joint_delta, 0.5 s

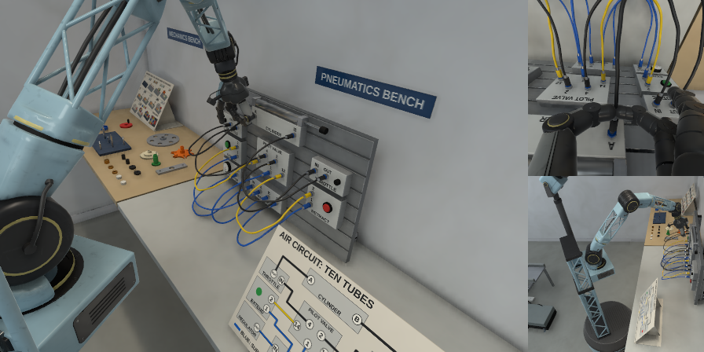R joints 20 36 27 90 -37 46 -34, 856 -65 353, 28 -18 -94, 53 85 0, 0, tips 0 -11 158, 30 94 176, 0 7 160, -30 94 177. Torso joints 602. Base. Camera -202 -471 769, 84 25 -49, 31 -95 5

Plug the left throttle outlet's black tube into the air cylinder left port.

R500499499502500498500500t500512493i500501500m500481488r500500500 B500500500
